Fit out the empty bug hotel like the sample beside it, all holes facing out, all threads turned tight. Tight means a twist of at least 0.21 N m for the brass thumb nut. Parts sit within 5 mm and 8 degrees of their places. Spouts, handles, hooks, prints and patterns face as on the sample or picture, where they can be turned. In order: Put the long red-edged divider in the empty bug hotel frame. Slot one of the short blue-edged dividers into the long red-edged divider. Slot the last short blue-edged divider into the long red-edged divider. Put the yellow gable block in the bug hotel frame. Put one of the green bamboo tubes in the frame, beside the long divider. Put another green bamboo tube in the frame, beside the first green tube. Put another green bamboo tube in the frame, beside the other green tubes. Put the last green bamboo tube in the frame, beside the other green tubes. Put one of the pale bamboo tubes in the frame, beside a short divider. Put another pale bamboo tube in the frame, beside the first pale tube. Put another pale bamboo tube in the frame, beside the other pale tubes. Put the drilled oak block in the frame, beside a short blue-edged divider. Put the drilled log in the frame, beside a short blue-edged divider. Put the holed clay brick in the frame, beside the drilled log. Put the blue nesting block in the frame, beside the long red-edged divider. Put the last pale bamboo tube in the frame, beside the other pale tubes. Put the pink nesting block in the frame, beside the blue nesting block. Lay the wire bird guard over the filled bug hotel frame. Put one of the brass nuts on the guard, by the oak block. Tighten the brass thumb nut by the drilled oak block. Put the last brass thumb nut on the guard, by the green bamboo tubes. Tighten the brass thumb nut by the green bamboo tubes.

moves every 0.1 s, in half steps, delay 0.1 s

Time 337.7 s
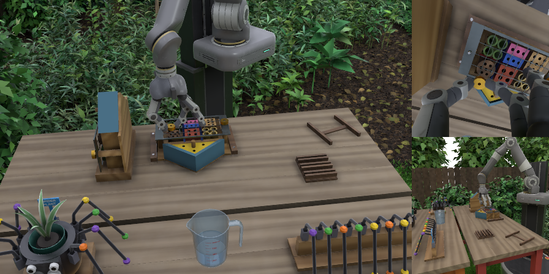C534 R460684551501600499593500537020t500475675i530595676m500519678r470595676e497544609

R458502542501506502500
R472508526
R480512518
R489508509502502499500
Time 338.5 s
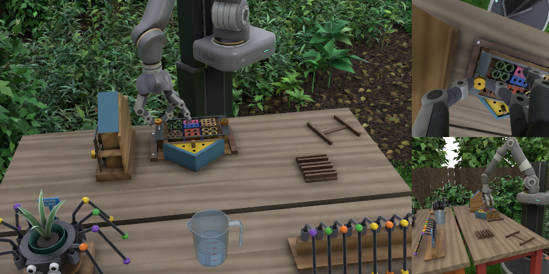C534 R453686558501600500594499534020t500475675i530595676m500519678r470595676e494544611

R503510501500498500500
R502512499
R500510500
R500506500
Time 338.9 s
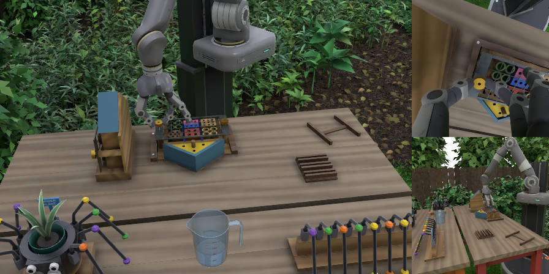C534 R453688558501600500594499534020t500475675i530595676m500519678r470595676e493545609

hold
hold
R500504500
R500510500500508500500t500513496m500480492
R500508500500536500500
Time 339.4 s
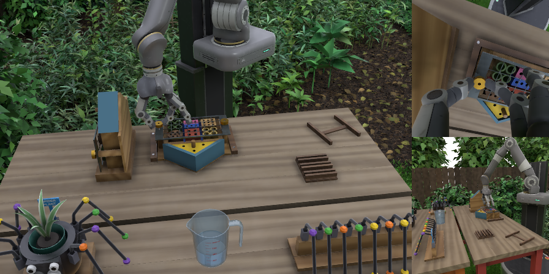C534 R453689558501600500594499534020t500475675i530595676m500519678r470595676e493546608

R500502500500568500500t500512496m500481493e521502484
R501498502500590500500m500482493
R501500502500602500500t500511496
R501500502502606499500m500483494
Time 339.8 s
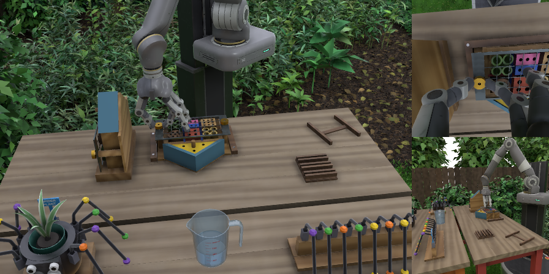C534 R453690558501600500598499478021t500475675i530595676m500519678r470595676e497546605

R501500502502608499500t500511497
R501500502502608499500m500484494
R502500503502606499500t500510497
R502500503503606501500t500509497m500485494
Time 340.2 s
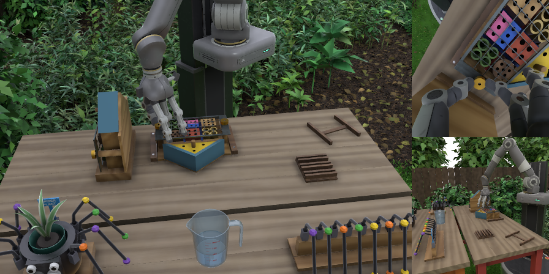C534 R453690558501600499549499413021t500476675i530595676m500519678r470595676e503548601

R502500503503606501500t500508497m500486495e538512475
R502500503500596500500t500507498m500487496
R502500503500580500500t500506498
R502500503502548499500
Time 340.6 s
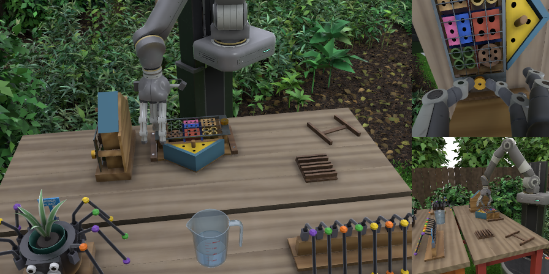C534 R452690558501600499475499403021t500476675i530595676m500520678r470595676e510550596

Rm500488495
Rt500505499m500489496
R502500503500498500500
Rt500506498m500486495
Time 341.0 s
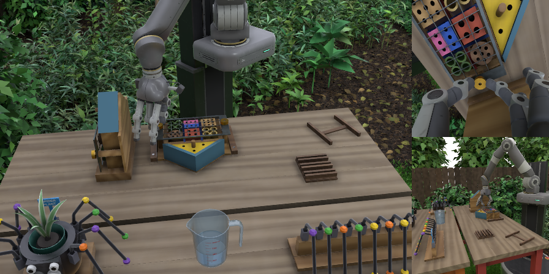C534 R452690558501600500462500408022t500476676i530595676m500521678r470595676e511550595

Rt500504499m500490497
R502502503t500501499m500497499
R499504503501496502500t500499500m500501500
R499504503501476502500t500498500m500502500
R501502502503450501500t500496500m500503500
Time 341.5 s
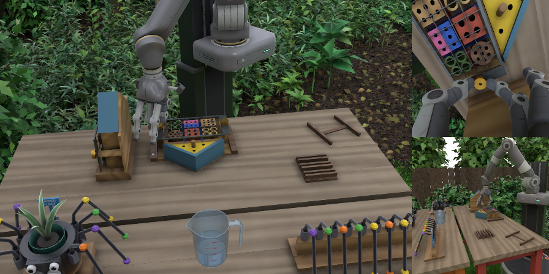C534 R452690558500600500465500406024t500475675i530595676m500522679r470595676e510550596

R500500500502424499500t500495500m500503500
R500500500500402500500t500497500i500515492m500505499r500514493
R500500500500394500500t500498500i500519489m500503499r500520489
R500500500500394500500i500518489r500522486
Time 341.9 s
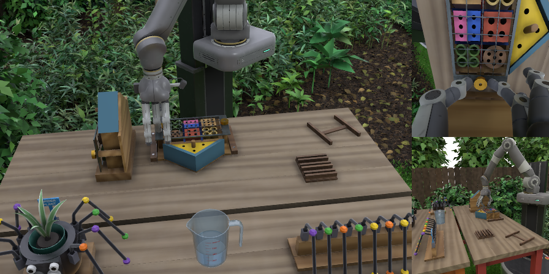C534 R452691558500600500528500404033t500471676i530603673m500527678r470602673e504548600

R500500500500394500500i500515489r500515489
R500498500500392500500i500512491r500510492e477494515
R500498500500394500500r500506495
R500500500502394499500i500504496r500504497
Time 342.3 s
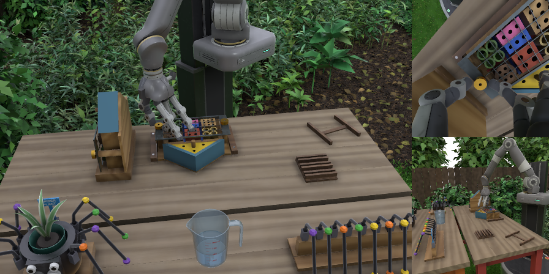C534 R452690558499600500590501456034t500471676i530622659m500528678r470622660e498546604

R498502501502394499500
R500500500500398500500i500502498
R502500499500416500500
R500500500500440500500e471500521
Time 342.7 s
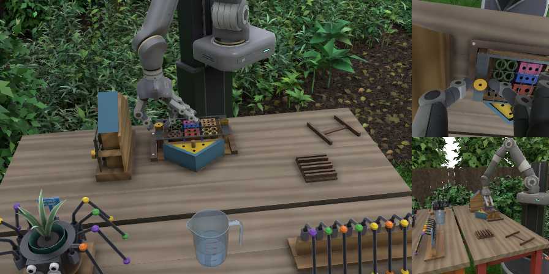C534 R452691558499600501594500533034t500471676i530621660m500528678r470625657e492546608

R500500500500468500500
R498498501
hold
hold
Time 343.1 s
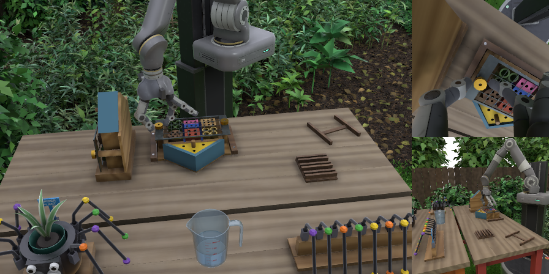C534 R452690558499600501585501553034t500471676i530623659m500528678r470625657e490546610

R500500500499502498500t500504500i500502498m500497500
Rm500496500e489500505
R500502500500502500500t500504500m500496500
Rt500504500m500496500e489502505
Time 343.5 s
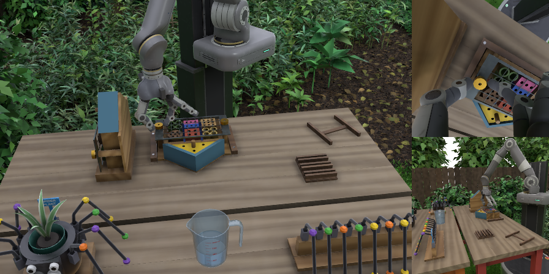C534 R452691558500600500586500552029t500473676i530622659m500525678r470625657e488546611

R502500499499502498500t500501500m500499500
R500500500499506498500t500504499i500501499m500495498r500499501e488500508
R500500500500524500500t500508497i500497502m500488496r500495504e493500504
R500500500500548500500t500506498i500493506m500492497r500491508
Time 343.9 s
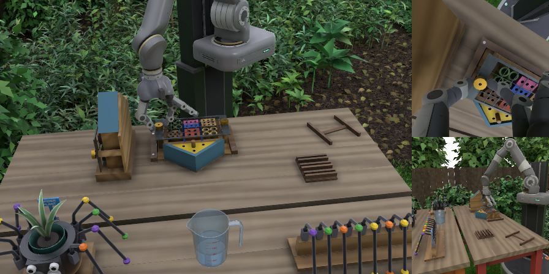C534 R452691558500600500588500547024t500475676i530621660m500522677r470624658e486546612

R500498500500576500500i500492506m500492497
R500498500500598500500t500506498i500494504m500490497r500492506
R500500500502606499500t500508497i500495503m500488496r500492506
R500498500502606499500t500509497i500493504m500486495r500492505
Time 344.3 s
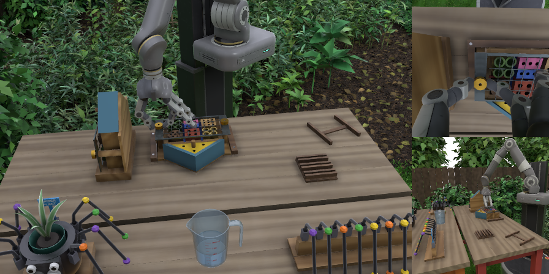C534 R452691558500600500599500486022t500476675i530611668m500521677r470614666e490546609

R500498500500606500500t500511496i500492505m500484494r500493505
R501498502500608500500t500512496i500492505m500482493r500495503
R501498502500608500500i500494503r500496502
R500498500500606500500t500513496m500481493r500499500
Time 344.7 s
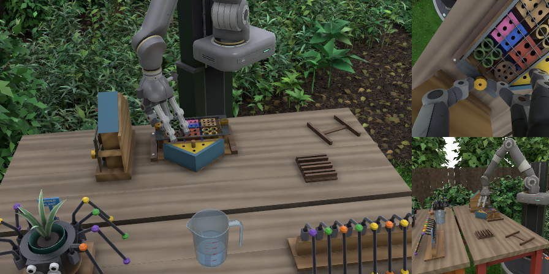C534 R452691558501600500556499417021t500477675i530602673m500521677r470605672e496547605

R501498502502606499500i500498501r500497501
R503498501502602499500i500496502r500495502
R502498499500584500500
R502498499500560500500r500494503
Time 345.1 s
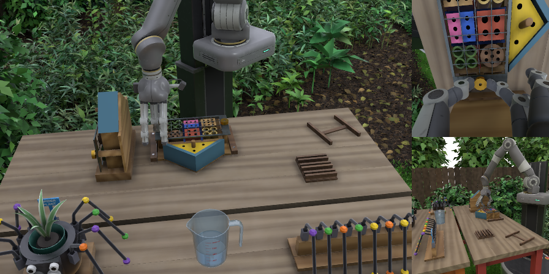C534 R452691558501600500480500402021t500477675i530598675m500521677r470601674e501548601

R500498500500530500500
R500500500500508500500
hold
hold
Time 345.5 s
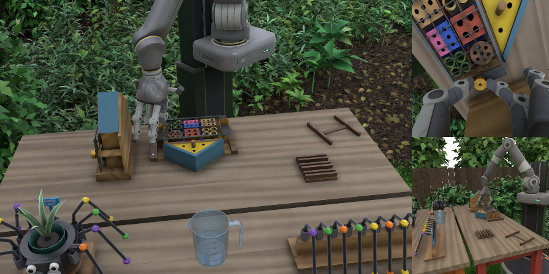C534 R452691558501600499460500408021t500477675i530596676m500521677r470596676e502548601

R502498499501500502500t500507498m500490497
R503498501501498502500t500501500m500499500
R503500501501476502500t500499500m500501500
R500500500501450502500t500497500m500502500
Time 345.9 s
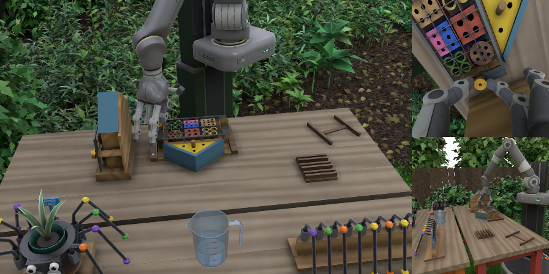C534 R452691558500600500463500407023t500476676i530596676m500522678r470596676e502548601

R500500500500422500500t500496500m500503500
R500500500500402500500m500502499
R498500501500394500500t500498499
R500500500500392500500t500498500i500509495m500501500r500510495
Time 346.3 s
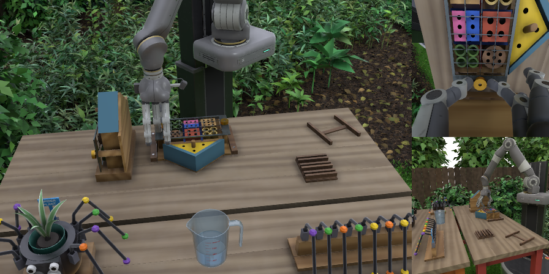C534 R452691558500600500526500404029t500472676i530596676m500525677r470596676e497547605

R500500500500394500500i500517490m500502501r500517490
R500498500500394500500i500522486r500521486
R500498500500394500500i500516489r500516489
R500500500501394502500t500499500i500511491m500501500r500512491
